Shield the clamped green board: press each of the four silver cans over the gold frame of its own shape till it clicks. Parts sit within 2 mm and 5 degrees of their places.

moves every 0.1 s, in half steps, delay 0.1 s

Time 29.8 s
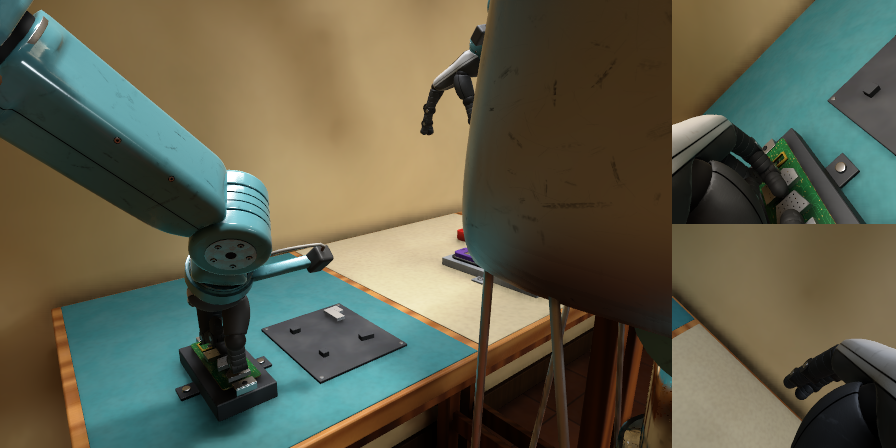C515 R552512456500600500440500580096t515488623i521606624m504606625e619501403 L466571362500600500555500417009t518470607i518438608m507455563e448473298

L506488486490502495500t500502500m500501507
L513496476483500488500m500502507
L512504478m500501507
L509510486494500497500m499500505
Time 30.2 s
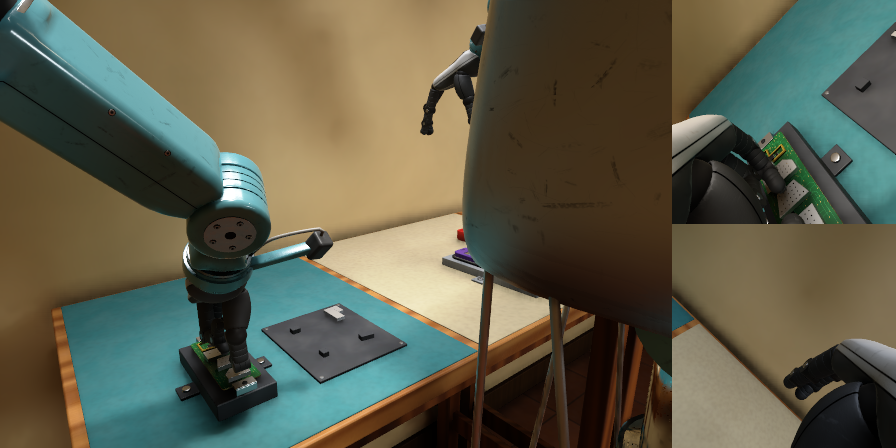C515 R552512456500600500440500580096t515488623i521606624m504606625e619501403 L468570358505600493555491417012t518472607i517434608m507457570e446470298

L506518492t499500500e504506507
L503524497m500499502e507510510
L501530499e508516509
L504534496m500500501e510520507
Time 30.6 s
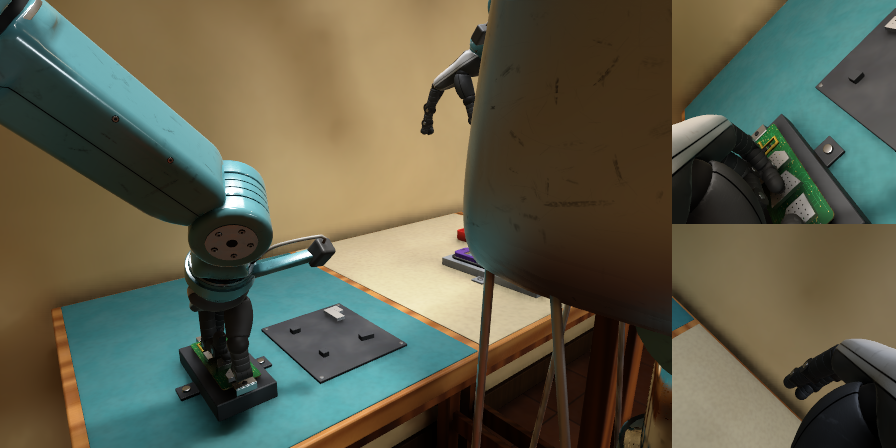C515 R552512456500600500440500580096t515488623i521606624m504606625e619501403 L467572358504600493555492417010t517472607i518437604m506456573e447471299

L506532492i499496505
Li498494506
Lt500500501i498493507
Li498493507
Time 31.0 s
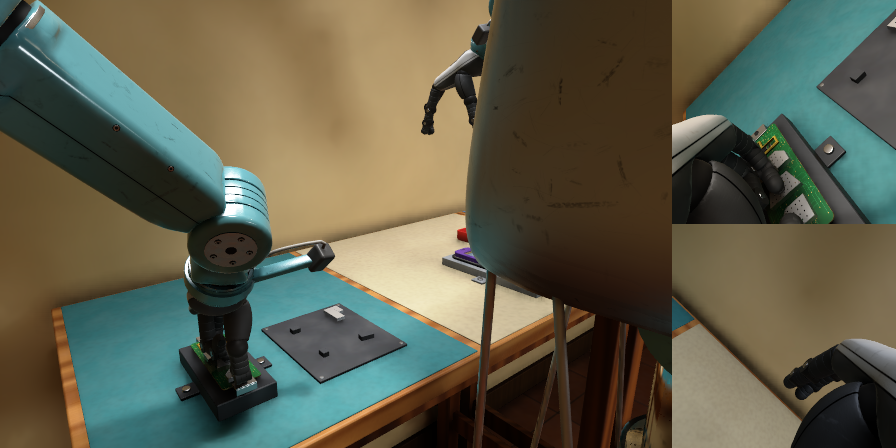C515 R553512456500600500440500580096t515488623i521606624m504606625e619501403 L467572358504600494555493417010t517472606i518437604m506457574e447472299

Li498492508
L507516493t500508503i497484508
L506492495t499512502i496479507
L510476505t499513501i496477506
L513472523497500500500t499504499i497481503
